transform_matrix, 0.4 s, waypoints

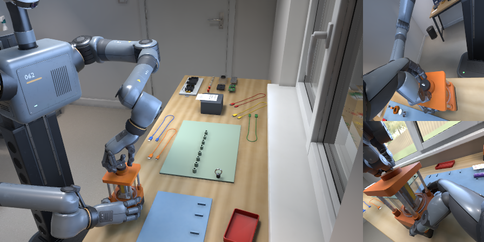R 527 -86 58, -40 77 -50, 89 46 -1, 93, tips 17 -9 122, 28 100 124, 6 100 125, -17 99 122. L 516 -58 193, 0 2 -100, 58 82 2, 35, tips 17 -21 123, 26 -73 124, 6 -72 124, -13 -40 66. Base. Camera 1133 -595 797, -50 71 -49, 83 56 -3
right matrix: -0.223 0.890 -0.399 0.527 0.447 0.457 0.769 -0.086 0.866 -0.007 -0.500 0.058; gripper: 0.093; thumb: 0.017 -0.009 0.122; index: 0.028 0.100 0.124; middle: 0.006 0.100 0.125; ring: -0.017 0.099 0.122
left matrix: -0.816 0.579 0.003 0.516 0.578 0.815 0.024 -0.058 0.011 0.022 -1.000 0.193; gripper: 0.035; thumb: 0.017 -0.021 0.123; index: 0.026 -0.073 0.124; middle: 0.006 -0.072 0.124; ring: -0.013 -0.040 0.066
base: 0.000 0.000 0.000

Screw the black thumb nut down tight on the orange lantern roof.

right matrix: -0.220 0.894 -0.391 0.526 0.451 0.448 0.772 -0.087 0.865 -0.007 -0.502 0.055; gripper: 0.079; thumb: 0.016 0.017 0.125; index: 0.029 0.080 0.126; middle: 0.006 0.092 0.125; ring: -0.019 0.094 0.123
left matrix: -0.989 -0.150 -0.006 0.516 -0.150 0.989 0.012 -0.059 0.005 0.013 -1.000 0.193; gripper: 0.034; index: 0.026 -0.072 0.125; ring: -0.013 -0.041 0.066
